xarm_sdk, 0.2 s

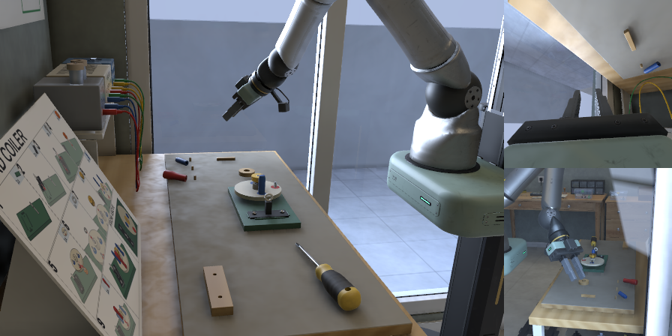R 482 -344 127, 51 -50 -70, 60 79 -12, 28. Base. Camera 705 972 429, -20 -92 -32, -98 20 3
arm.set_servo_cartesian([481.6, -343.9, 127.2, -170.0, 44.3, 149.6])
arm.set_gripper_position(214)
base.move(0.0, 0.0, 0.0)

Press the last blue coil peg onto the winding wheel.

arm.set_servo_cartesian([489.7, -339.2, 123.3, -165.4, 39.1, 158.7])
arm.set_gripper_position(230)
base.move(0.0, 0.2, 0.0)
